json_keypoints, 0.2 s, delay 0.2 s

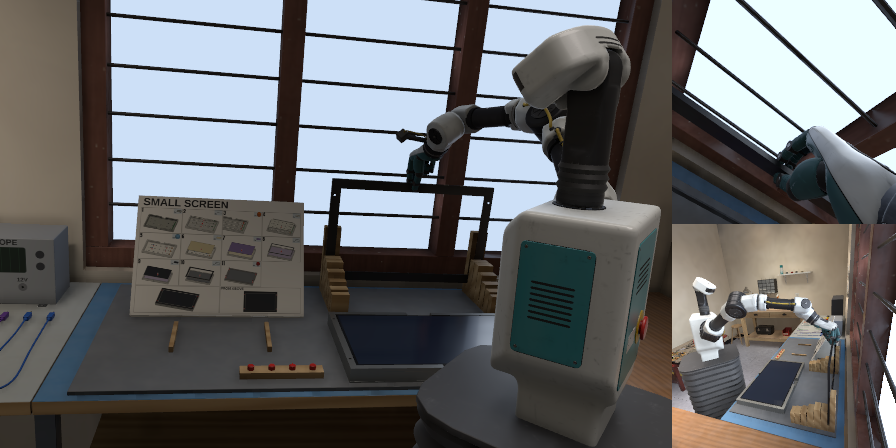R 579 -602 1150, 15 -15 -98, 71 -68 21, 0, tips 15 39 124, 24 55 126, 6 53 125, -10 42 56, -22 41 51. Base. Camera -171 829 1433, 56 -79 -25, -80 -59 8
{"arm": {"points": [561.8, -584.7, 1267.4, 572.3, -595.6, 1147.9, 586.4, -609.1, 1152.1], "thumb": [14.9, 39.1, 124.4], "index": [23.9, 55.0, 125.6], "middle": [6.3, 53.1, 124.8], "ring": [-9.9, 42.1, 56.3], "little": [-21.7, 41.5, 51.1]}, "base": [0.0, 0.0, 0.000]}

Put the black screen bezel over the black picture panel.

{"arm": {"points": [566.2, -588.3, 1319.0, 575.2, -597.7, 1199.2, 589.4, -611.3, 1203.1], "thumb": [16.8, 53.0, 119.3], "index": [22.1, 47.0, 122.5], "middle": [5.6, 48.2, 122.7], "ring": [-10.0, 42.4, 56.2], "little": [-21.0, 40.7, 51.8]}, "base": [0.0, 0.1, 0.000]}
